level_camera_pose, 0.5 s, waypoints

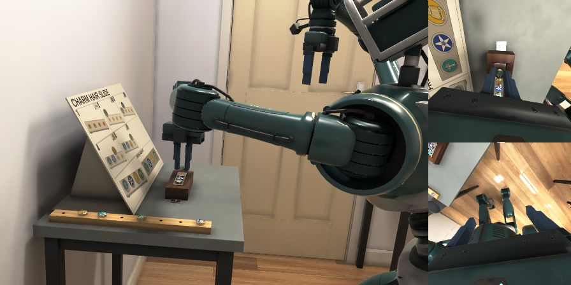R 278 51 1032, 0 100 0, 58 0 81, 110. L -71 318 1033, 0 100 0, 98 0 -21, 18. Base. Camera 1178, 1 23 97, 100 -7 0
R569513508500600500558500581110 L482579508500600500598500479018 B500500500

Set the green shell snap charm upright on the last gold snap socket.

L482583509500600500598500479000
